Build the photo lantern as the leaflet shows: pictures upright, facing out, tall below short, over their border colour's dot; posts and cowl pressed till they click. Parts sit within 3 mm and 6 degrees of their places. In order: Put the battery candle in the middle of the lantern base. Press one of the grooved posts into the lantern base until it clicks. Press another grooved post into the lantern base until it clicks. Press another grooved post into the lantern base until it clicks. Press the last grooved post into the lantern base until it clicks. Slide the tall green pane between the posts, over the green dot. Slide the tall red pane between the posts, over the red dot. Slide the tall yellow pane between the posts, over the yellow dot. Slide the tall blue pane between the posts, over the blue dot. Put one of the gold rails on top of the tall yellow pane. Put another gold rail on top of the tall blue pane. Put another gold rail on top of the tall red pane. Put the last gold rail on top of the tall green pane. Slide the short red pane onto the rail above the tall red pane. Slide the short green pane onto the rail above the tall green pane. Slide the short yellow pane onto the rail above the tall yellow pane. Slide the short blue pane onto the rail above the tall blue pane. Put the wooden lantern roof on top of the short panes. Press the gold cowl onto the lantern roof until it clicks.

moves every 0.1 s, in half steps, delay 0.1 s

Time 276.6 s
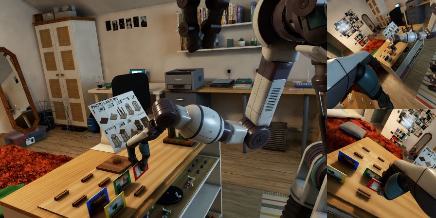C515 R469615480498600500413499549000t522550653i534567655m509568654e590604514 L524499324500600500558501419119t522514652i530370654m506370654e638474265

R528436595e518478563
R530436595e518476561
R530438595502502500500e520476561
R530438595e520474561
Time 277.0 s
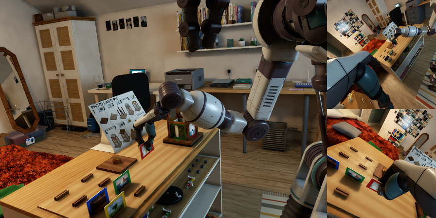C515 R475603499498600501413498549000t522550653i534567655m509568654e595600526 L524499325500600500558501419119t522514652i530370654m506370654e638474265

R530438595
R530436595502502500500
R530438593
R530440593
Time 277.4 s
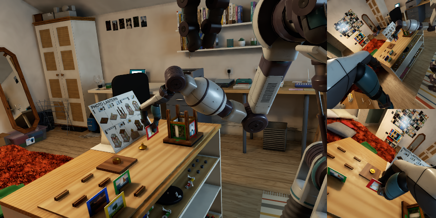C515 R481590519497600502413497550000t522550653i534566655m509568654e600594538 L524499325500600500558501419119t522514652i530370654m506370654e638474265

R530440593502500500500
R536450596
R539460598502502500500
R547476599
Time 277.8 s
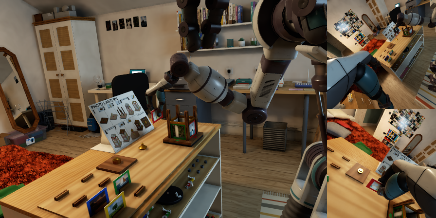C515 R488578538497600503414496550000t522550653i534566655m509568654e605588549 L524499325500600501558501419119t522514652i530370654m506370654e638474265

R553490600502502500500
R557498603
R557500603502502500500
R557500603504502501500
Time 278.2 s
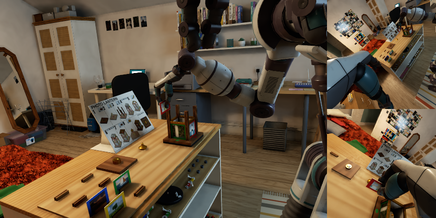C515 R498575558497600504414495551000t522550653i534566655m509568654e619583554 L524499325500600501558501419119t522514652i530370654m506370654e638474265

R559500599
R567500590502502500500
R577500575502502500500
R590502554
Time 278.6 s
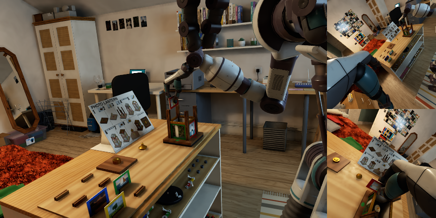C515 R510575578496600505415494552000t522550653i534566655m509568654e633580555 L524499325500600501558501419119t522514652i530370654m506370654e638474265

R594504537504502501500
R580512523
R555518513t504523491i497488495
R527522508
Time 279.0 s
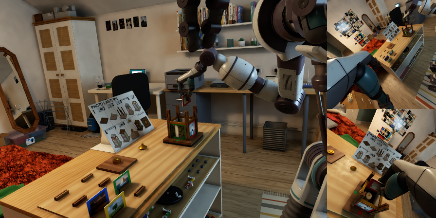C515 R528576587495600507415493552000t522550653i534566655m509568654e649580548 L524499325500600501558501419119t522514652i530370654m506370654e638474265

R508518503
R500512500
hold
hold
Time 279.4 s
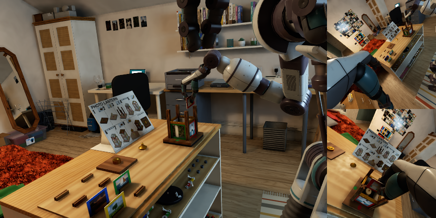C515 R531580588496600507415493552000t522550653i534566655m509568654e653581544 L524499325500600500558500419119t522514652i530370654m506370654e638474265

hold
hold
hold
hold
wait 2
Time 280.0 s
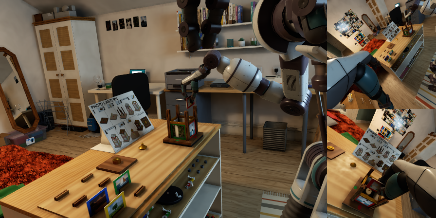C515 R531580588496600507415493553000t522550653i534566655m509568654e653581544 L524499325500600500558500419119t522514652i530370654m506370654e638474265

R498500500500502502500
R498504502
R498506500502502502500
R500506500
R500506500
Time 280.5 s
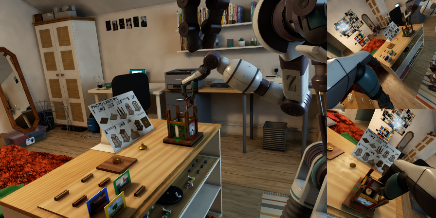C515 R531580588495600507416492554000t522550653i534566655m509568654e653582543 L524499325500600500558500419119t522514652i530370654m506370654e638474265

R500510500
R498510498
R499508496
R498506498
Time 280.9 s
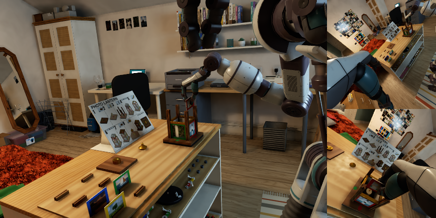C515 R531582588495600508416491554000t522550653i534566655m509568654e653582542 L524499325500600500558500419119t522514652i530370654m506370654e638474265

R500508500498500502500
R502512502494500503500
R503512504491500505500
R502506502493500505500
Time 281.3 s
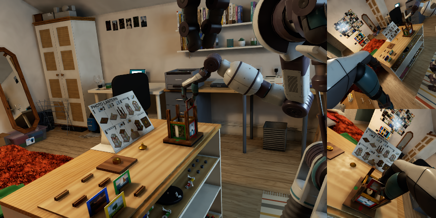C515 R531584588494600506416492554000t522550653i534566655m509568654e653583541 L524499325500600500558500419119t522514652i530370654m506370654e638474265

hold
hold
R500508500500502500500
R500520500
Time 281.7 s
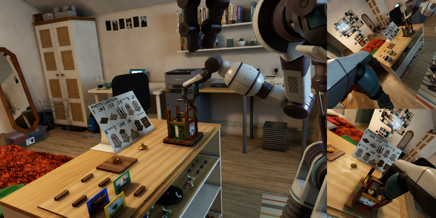C515 R531584588491600503416491554000t522550653i534566655m509568654e654584539 L524499325500600500558500419119t522514652i530370654m506370654e638474265

R500542500
R500556500
R500558500
R500544500
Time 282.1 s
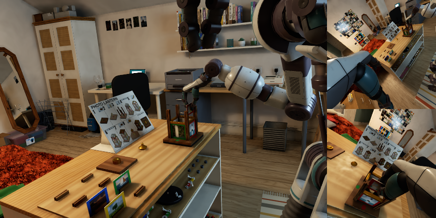C515 R531592588492600503417492555000t522550653i534566655m509568654e655585536 L524499325500600500558500419119t522514652i530370654m506370654e638474265

R500530500
R500518500
R500508500
Rt505523491i496487494
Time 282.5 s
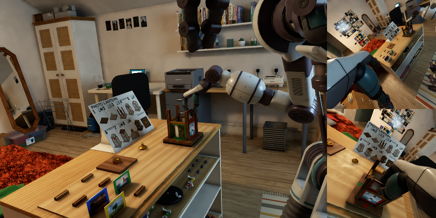C515 R531598588492600503417491555000t522550653i534566655m509568654e656587532 L524499325500600500558500419119t522514652i530370654m506370654e638474265

hold
hold
hold
R500498500t502512496i499494497m499495497
Rt501500500i501500500m500499500
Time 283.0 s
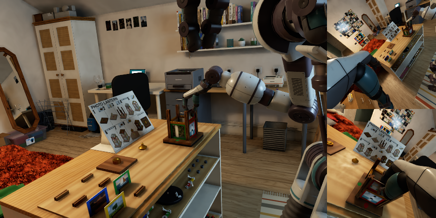C515 R531599588492600503417491555000t522550653i533566654m509568654e656587532 L524499325500600500558500419119t522514652i530370654m506370654e638474265

R500498500t500499500i500501500m500501500
hold
Rt500500499i499501500m500501500
Rt500499500m500501500
Rt500495500i500505500m500505500
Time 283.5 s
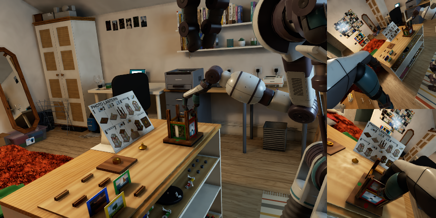C515 R531599588492600503417491555001t522548653i533569655m509569654e656587532 L524499325500600500558500419119t522514652i530370654m506370654e638474265

R500498500t500490500i500508500m500508500
R500490500t500490500i500509500m500509500
R500476500m500505500
R500456500
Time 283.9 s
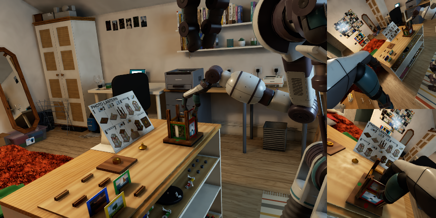C515 R531598588491600503417491555017t521539653i533576655m509577654e656587532 L524499325500600500558500419119t522514652i530370654m506370654e638474265

R500440500
R500430500
R498428498
R488440486
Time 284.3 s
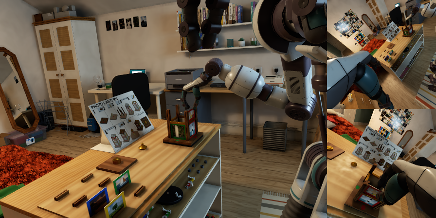C515 R531587588491600503417491555022t521537653i533579655m509579654e654584538 L524499325500600500558500419119t522514652i530370654m506370654e638474265

R476458470
R459484446498500498500
R443506428
R435520415498498498500
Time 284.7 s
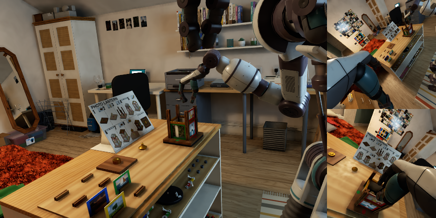C515 R527578583492600503417492555022t521537653i533579655m509579654e649583544 L524499325500600500558500419119t522514652i530370654m506370654e638474265

R431526410
R430528408500496498500
R429528410
R429528410498498498500
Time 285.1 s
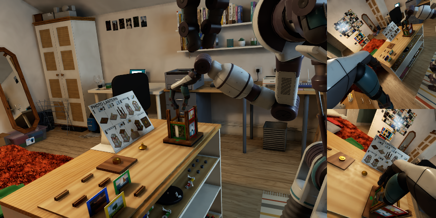C515 R513583565493600502416493554022t521537653i533579655m509579654e638587544 L524499325500600500558500419119t522514652i530370654m506370654e638474265

R430528408498498498500
R430528408
R430528408498498500500
R430528408498496500500
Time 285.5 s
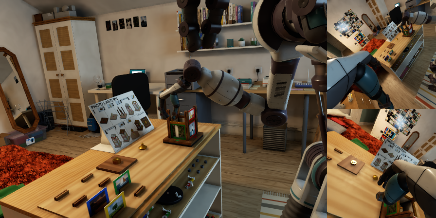C515 R499588546495600502415495553022t521536653i533579655m509579654e624592541 L524499325500600500558500419119t522514652i530370654m506370654e638474265

R430528406
R432528408498498498500
R430528408498498498500
R430528408
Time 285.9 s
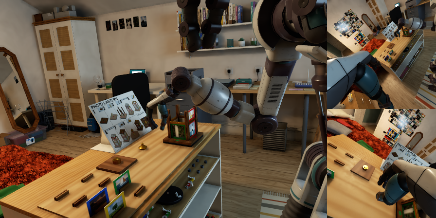C515 R485594527496600501414496552022t521536653i533579655m509579654e608598533 L524499325500600500558500419119t522514652i530370654m506370654e638474265

R430528408500496500500
R432526408
R431526410498498500500
R432528408498498500500e433506446
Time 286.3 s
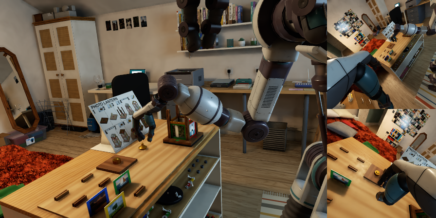C515 R471600509497600501413497550022t521536653i533579655m509579654e592601522 L524499325500600500558500419119t522514652i530370654m506370654e638474265

R430528408498498500500
R429528410500498500500
R433530414498498500500e440498448
R445536428e450490485
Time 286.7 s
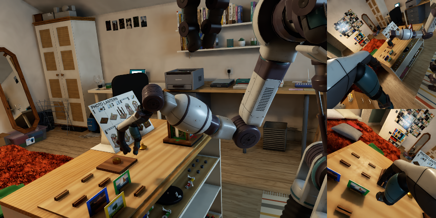C515 R456605490499600500413499549022t521536653i533579655m509579654e578602510 L524499325500600500558500419119t522514652i530370654m506370654e638474265

R461542446500498500500e467488504
R477540473e487494504
R491530489e502500498
R500518498
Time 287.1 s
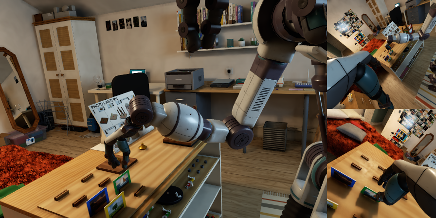C515 R447613478500600500412500548022t522536653i533579655m509579654e570600508 L524499325500600500558500419119t522514652i530370654m506370654e638474265

R502508500
hold
hold
hold
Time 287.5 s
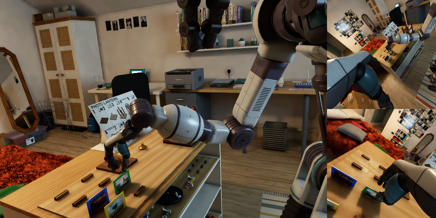C515 R447615478499600500412499548022t521536653i533579655m509579654e571601508 L524499325500600500558501419119t522514652i530370654m506370654e638474265

R500508502
R502518502
R502534502
R502546502498500500500
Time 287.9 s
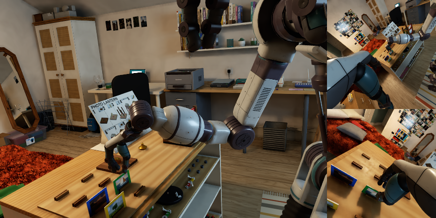C515 R448618478499600500412499548022t521536653i533579655m509579654e572601508 L524499325500600500558500419119t522514652i530370654m506370654e638474265

R502554500
R502554500
R500540500
R500526500
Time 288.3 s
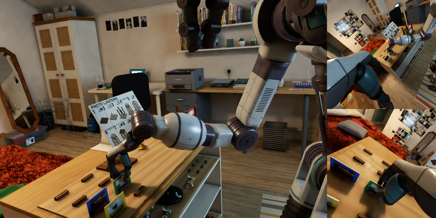C515 R448628479500600499412500548022t521536653i533579655m509579654e576602507 L524499325500600500558500419119t522514652i530370654m506370654e638474265

hold
hold
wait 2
Rt500503500i500498500m500498500
Rt500506500i500495500m500495500
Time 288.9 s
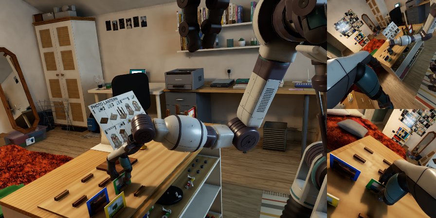C515 R448630479499600499412500548022t521537653i533579655m509579654e577603507 L524499325500600500558500419119t522514652i530370654m506370654e638474265

Rt500506500
Rt500505500i500495500m500495500
Rt500505500i500495500m500495500
Rt500505500i500495500m500495500
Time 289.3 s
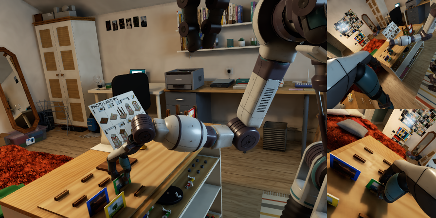C515 R448630479499600499412500548009t522543653i533573655m509573655e577603507 L524499325500600500558500419119t522514652i530370654m506370654e638474265

Rt500505500i500495500m500495500
Rt500505500i500494500m500495500
Rt500502499i500499499m500499499
R500496500t501510496i499497498m499497498
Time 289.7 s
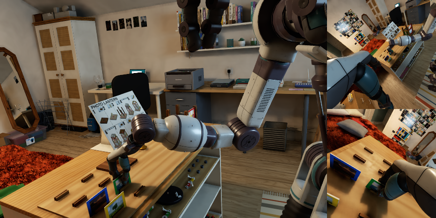C515 R448630478499600499412500548000t522547654i534567655m509567655e577603507 L524499325500600500558500419119t522514652i530370654m506370654e638474265

R500490500t502518493i498493497m499493496
R500476500t502522491i498490496m499491495
R500468500
R500468500i498490496m499490495e489494509
